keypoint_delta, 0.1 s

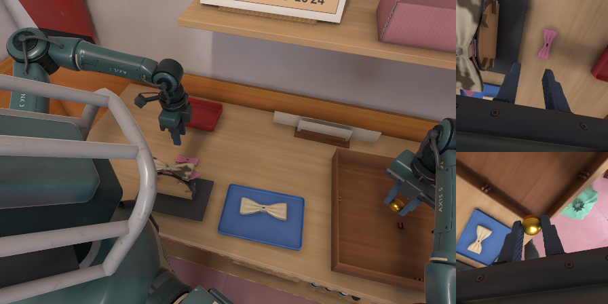R 376 550 307, -1 100 -1, 61 -1 -79, 26. L -136 613 562, 0 100 0, 21 0 98, 32. Base. Camera 783, 1 77 63, 100 -1 0

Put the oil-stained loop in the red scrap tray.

R500500500516500480484500521 L497476458500500499500500499 B500500500
